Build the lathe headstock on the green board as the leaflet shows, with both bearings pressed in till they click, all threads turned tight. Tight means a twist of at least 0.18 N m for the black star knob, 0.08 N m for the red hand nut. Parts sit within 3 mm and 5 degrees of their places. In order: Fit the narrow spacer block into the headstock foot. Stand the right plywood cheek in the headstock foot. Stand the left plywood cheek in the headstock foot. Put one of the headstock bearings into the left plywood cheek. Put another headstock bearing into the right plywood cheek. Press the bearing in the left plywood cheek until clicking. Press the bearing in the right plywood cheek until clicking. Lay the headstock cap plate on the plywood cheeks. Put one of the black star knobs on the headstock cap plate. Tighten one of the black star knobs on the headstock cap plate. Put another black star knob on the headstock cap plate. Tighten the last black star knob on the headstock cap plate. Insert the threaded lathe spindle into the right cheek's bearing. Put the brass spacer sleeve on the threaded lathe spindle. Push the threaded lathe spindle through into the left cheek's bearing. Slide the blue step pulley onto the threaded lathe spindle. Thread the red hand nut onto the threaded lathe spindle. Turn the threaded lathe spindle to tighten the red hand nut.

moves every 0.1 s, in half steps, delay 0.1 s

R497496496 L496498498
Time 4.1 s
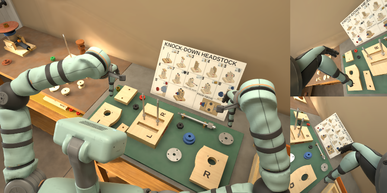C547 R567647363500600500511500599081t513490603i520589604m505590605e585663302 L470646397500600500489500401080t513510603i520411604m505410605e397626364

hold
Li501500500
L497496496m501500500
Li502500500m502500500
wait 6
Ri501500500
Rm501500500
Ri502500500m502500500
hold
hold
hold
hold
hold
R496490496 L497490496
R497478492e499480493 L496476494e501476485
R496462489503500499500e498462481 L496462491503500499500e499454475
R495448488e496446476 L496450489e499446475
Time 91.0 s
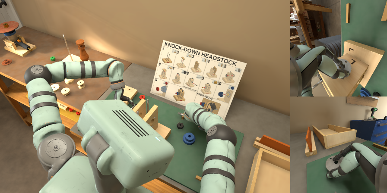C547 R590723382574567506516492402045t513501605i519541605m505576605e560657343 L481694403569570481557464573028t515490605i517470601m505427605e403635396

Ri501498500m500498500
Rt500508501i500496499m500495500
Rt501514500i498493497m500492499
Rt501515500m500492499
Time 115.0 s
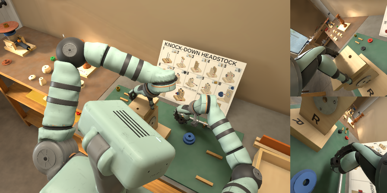C547 R539712403500600500426500568026t513520604i520558605m505559605e581686322 L496668393500600500583500445077t513507604i520416606m505417605e446600383

hold
L499508497
L499520497
L498524499
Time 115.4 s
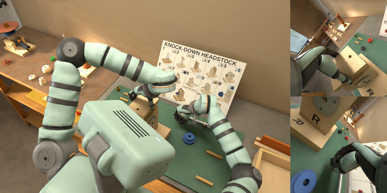C547 R539712403500600500426500568026t513520604i520558605m505559605e581686322 L496670393500600500583500445077t513507604i520416606m505417605e447601383

L500524500
L500526500
L500516500
L499504497
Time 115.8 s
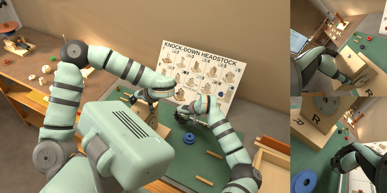C547 R539712403500600500426500568026t513520604i520558605m505559605e581686322 L496675393500600500583500445077t512507604i520416606m505417605e448604386

hold
hold
hold
Lt500484503i500508502m500509500
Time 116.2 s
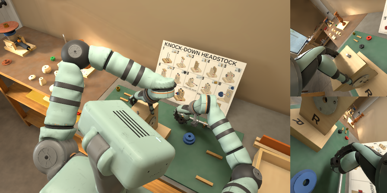C547 R539712403500600500426500568026t513520604i520558605m505559605e581686322 L496676393500600500583499445077t513507604i520416606m505417605e448604386

Lt500495501i500503500m500503500
Lt500501500i500499500m500499500
Lt500501500
Lt500501500i500498500m500498500
Lt500501500m500497500
Lt500502499m500496500
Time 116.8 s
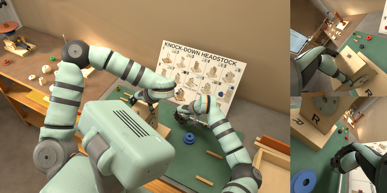C547 R539712403500600500426500568026t513520604i520558605m505559605e581686322 L496676393500600500583500445080t513510603i520414605m505416605e448604386

hold
hold
hold
hold
R514486489 L499488497
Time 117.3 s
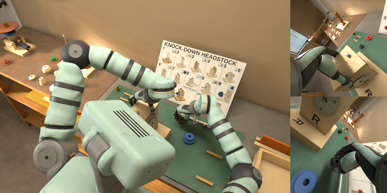C547 R539712403500600500426500568026t513520604i520558605m505559605e581686322 L496676393500600500583500445080t513512602i520414605m505412605e448604386

R530472481 L499478497
R544458471 L499466497i500499499m500498500
R557448462 L499456497t500499500i500498499
R563446460t500514497i499492498m500491497 L499462497t500499501m500499500
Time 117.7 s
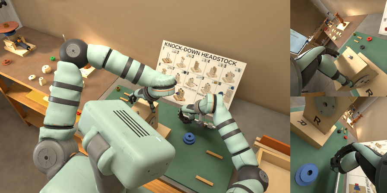C547 R545707399500600500426500568026t513520604i520558605m505559606e586683319 L496672393500600500583500445080t513512602i520414605m505412605e447602384

R562448462t500516496i499491497m500490496 L499472497i500498500
R551456470t501518495i499490497 L498484499
R535468480t502520495m500490496
R516482490t502517496i499493498m500492497
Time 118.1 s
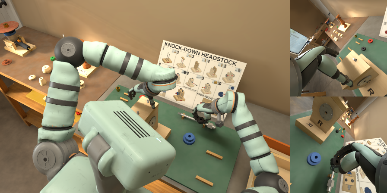C547 R558698392500600501426500568026t512519604i520557605m505558605e595677311 L496666393500600500583500445080t513511603i520411604m505410605e446599382

Rt501514497i499494498m500493497
hold
Rt502514497
Rm499493498
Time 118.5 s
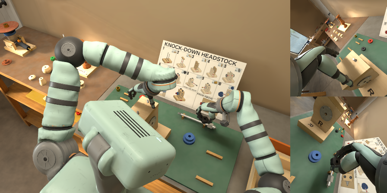C547 R561695391500600500426500568026t512519604i520557605m506558605e596676310 L496666393500600500583500445080t513511603i520411604m505410605e446599382

hold
hold
hold
R496496498
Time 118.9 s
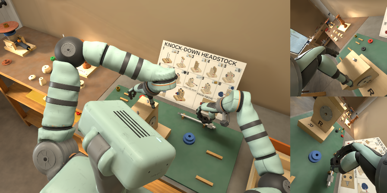C547 R561695391500600500426500568026t513519605i520557605m505558605e596676310 L496666393500600500583500445080t513511603i520411604m505410605e446599382

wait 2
R498498499 B499501500
B496509500
B489522500
B483534500
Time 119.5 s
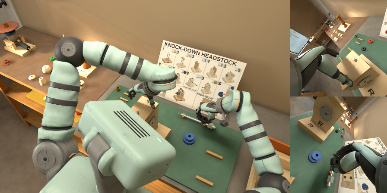C547 R561695391500600500426500568026t513519605i520557605m505558605e594676311 L496666393500600500583500445080t513511603i520411604m505410605e444599382

B479541500
B480540500
B484532500
L514500498499500502500 B491517500
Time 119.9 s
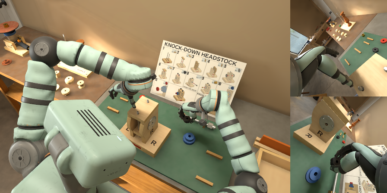C547 R539694392501600500426501568026t513519605i520557605m505558605e576676312 L474666394501600500583499445080t513511603i520411604m505410605e425598383

L523500498
hold
hold
hold
